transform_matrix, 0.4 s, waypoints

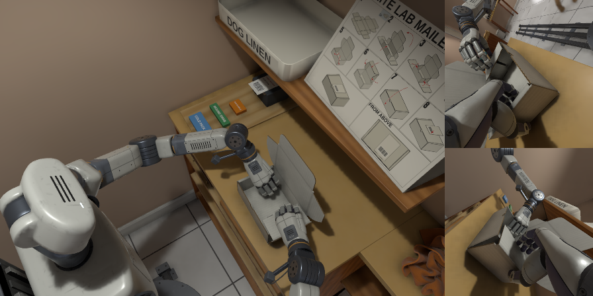R 552 -138 878, 52 27 -81, 14 90 40, 53, tips 13 13 124, 22 86 126, 4 76 124, -13 77 121, -28 79 109. L 602 37 821, 33 -7 -94, 28 96 3, 49, tips 15 -12 124, 21 -76 125, 4 -76 125, -13 -71 122, -28 -73 109. Base. Camera 189 -404 1894, 30 50 -81, 79 -60 -8
right matrix: -0.842 0.145 0.520 0.552 0.326 0.905 0.275 -0.138 -0.430 0.401 -0.809 0.878; gripper: 0.053; thumb: 0.013 0.013 0.124; index: 0.022 0.086 0.126; middle: 0.004 0.076 0.124; ring: -0.013 0.077 0.121; little: -0.028 0.079 0.109
left matrix: -0.900 0.281 0.334 0.602 0.272 0.959 -0.072 0.037 -0.341 0.026 -0.940 0.821; gripper: 0.049; thumb: 0.015 -0.012 0.124; index: 0.021 -0.076 0.125; middle: 0.004 -0.076 0.125; ring: -0.013 -0.071 0.122; little: -0.028 -0.073 0.109
base: 0.000 0.000 0.000

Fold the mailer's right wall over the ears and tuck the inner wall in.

right matrix: -0.820 0.223 0.528 0.553 0.362 0.916 0.175 -0.132 -0.444 0.334 -0.831 0.873; gripper: 0.015; thumb: 0.015 0.032 0.122; index: 0.021 0.066 0.124; middle: 0.004 0.069 0.124; ring: -0.013 0.068 0.121; little: -0.028 0.070 0.109
left matrix: -0.900 0.278 0.336 0.602 0.274 0.960 -0.061 0.036 -0.340 0.037 -0.940 0.813; gripper: 0.035; thumb: 0.015 -0.015 0.124; index: 0.021 -0.075 0.125
